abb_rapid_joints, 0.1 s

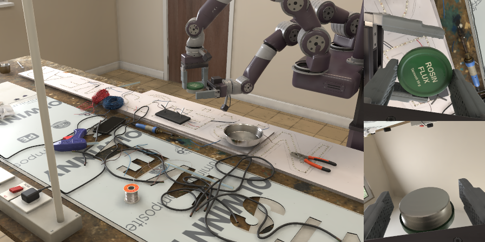R joints -58 68 39 37 0 -55 0, 435 403 183, 53 85 1, -85 53 0, 94. L joints 29 32 16 91 0 41 -62, 436 399 209, -1 -1 -100, 54 84 -1, 73. Torso joints 800. Camera -441 1611 743, 56 -72 -42, -79 -61 0
T_ROB_R: MoveAbsJ [-57.6,67.9,39.1,37.2,-0.2,-54.8,0.3], vmax, fine, tool0;
T_ROB_R: g_MoveTo 94.0;
T_ROB_L: MoveAbsJ [29.2,32.1,16.3,90.7,0.2,41.1,-61.9], vmax, fine, tool0;
T_ROB_L: g_MoveTo 72.8;
Set_torso [799.6];

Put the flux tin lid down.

T_ROB_R: MoveAbsJ [-57.6,67.8,39.0,37.3,-0.2,-54.6,0.3], vmax, fine, tool0;
T_ROB_R: g_MoveTo 55.9;
T_ROB_L: g_MoveTo 62.8;
